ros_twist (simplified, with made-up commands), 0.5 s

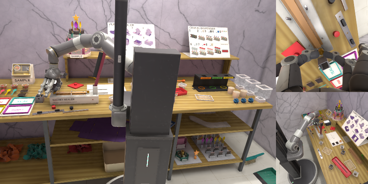R 432 618 89, -13 5 -99, -92 37 14, 10, tips 0 -20 158, 30 117 163, 0 14 160, -30 112 167. Base. Camera -1008 149 739, 91 -8 -40, -6 -100 7

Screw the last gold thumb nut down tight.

twist: {linear: {x: 0.005, y: 0.002, z: 0.002}, angular: {x: 0.00, y: -0.01, z: -1.76}}
gripper: {position: 0.000}
thumb: {thumb_x: 0.000, thumb_y: 0.000, thumb_z: 0.000}
index: {index_x: 0.000, index_y: -0.025, index_z: 0.016}
middle: {middle_x: 0.000, middle_y: -0.002, middle_z: 0.000}
ring: {ring_x: 0.000, ring_y: -0.008, ring_z: 0.005}
cmd_vel: {linear: {x: 0.000, y: 0.000}, angular: {z: 0.000}}
